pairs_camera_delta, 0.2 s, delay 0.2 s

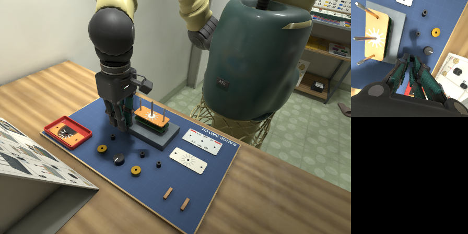R -146 9 561, -10 76 65, -53 51 -68, 12. Camera 1291, 10 -75 -65

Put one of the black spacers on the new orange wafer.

position x=+21 y=-80 z=-1 rotation rx=+0.2 ry=+0.0 rz=+0.0 grip=-12
